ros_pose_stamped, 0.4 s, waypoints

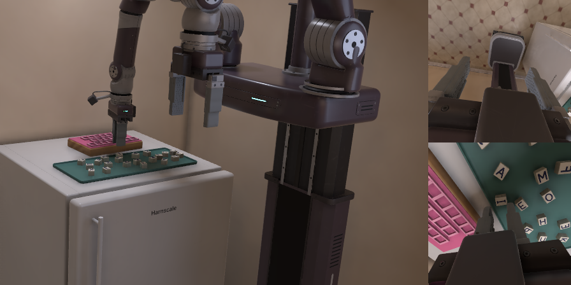R 112 -562 62, 0 -1 -100, 21 98 -1, 25. L 392 134 321, 0 0 -100, 0 -100 0, 94. Base. Camera 1075 960 554, -65 -72 -26, -76 65 8
right_pose: {position: {x: 0.1118, y: -0.5620, z: 0.0618}, orientation: {x: -0.104, y: -0.995, z: 0.007, w: 0.001}}
right_gripper: {position: 0.0247}
left_pose: {position: {x: 0.3917, y: 0.1338, z: 0.3207}, orientation: {x: -1.000, y: 0.000, z: 0.001, w: 0.001}}
left_gripper: {position: 0.0940}
base: {forward: 0.0000, left: 0.0000, turn_left: 0.000}

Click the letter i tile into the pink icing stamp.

right_pose: {position: {x: 0.1122, y: -0.5585, z: 0.0236}, orientation: {x: -0.104, y: -0.995, z: 0.003, w: 0.000}}
left_pose: {position: {x: 0.3911, y: 0.1339, z: 0.3208}, orientation: {x: -1.000, y: 0.000, z: 0.001, w: 0.000}}
